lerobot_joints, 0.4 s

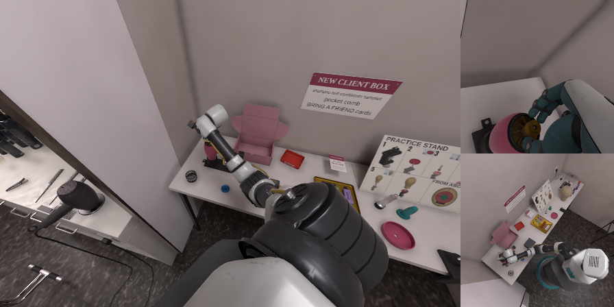R joints 27 24 91 11 -83 20, 553 -415 205, 1 1 -100, 93 -38 0, 27, tips 15 26 125, 24 68 125, 7 68 126, -10 40 66, -22 39 59. Torso joints 455. Base. Head -45 47. Camera 48 -62 738, 48 -48 -73, -71 -71 0
{"j1.pos": 27.0, "j2.pos": 24.2, "j3.pos": 90.8, "j4.pos": 11.2, "j5.pos": -82.7, "j6.pos": 20.1, "grip.pos": 28, "thumb_x.pos": 14.7, "thumb_y.pos": 26.0, "thumb_z.pos": 124.7, "index_x.pos": 24.1, "index_y.pos": 67.7, "index_z.pos": 125.4, "middle_x.pos": 6.7, "middle_y.pos": 67.5, "middle_z.pos": 125.5, "ring_x.pos": -9.9, "ring_y.pos": 39.9, "ring_z.pos": 66.1, "little_x.pos": -21.5, "little_y.pos": 39.3, "little_z.pos": 59.2, "t1.pos": 455.4, "forward.pos": 0.0, "left.pos": 0.0, "turn_left.pos": 0.0, "pan.pos": -45.1, "tilt.pos": 46.8}

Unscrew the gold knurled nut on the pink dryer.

{"j1.pos": 38.2, "j2.pos": 10.8, "j3.pos": 72.0, "j4.pos": -26.0, "j5.pos": -96.3, "j6.pos": 64.3, "grip.pos": 28, "thumb_x.pos": 14.6, "thumb_y.pos": 26.1, "thumb_z.pos": 124.7, "index_x.pos": 24.2, "index_y.pos": 67.8, "index_z.pos": 125.5, "middle_x.pos": 6.7, "middle_y.pos": 67.5, "middle_z.pos": 125.5, "ring_x.pos": -9.9, "ring_y.pos": 39.9, "ring_z.pos": 65.8, "little_x.pos": -21.3, "little_y.pos": 39.3, "little_z.pos": 59.3, "t1.pos": 455.4, "forward.pos": 0.1, "left.pos": 0.0, "turn_left.pos": 0.0, "pan.pos": -45.0, "tilt.pos": 46.7}
